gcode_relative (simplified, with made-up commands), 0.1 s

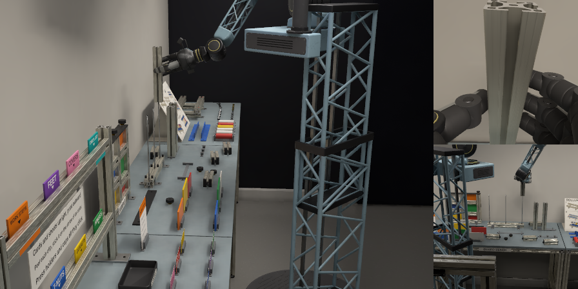R 749 189 1241, 70 63 -33, 67 -74 1, 30, tips 0 -28 175, 30 26 178, 0 25 177, -30 26 178. Base. Camera -1246 1717 1621, 70 -66 -28, -69 -73 1

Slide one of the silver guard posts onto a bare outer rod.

G91 G1 X-0.3 Y0.7 Z-9.0 A0.0 B0.0 C0.0 S14.8
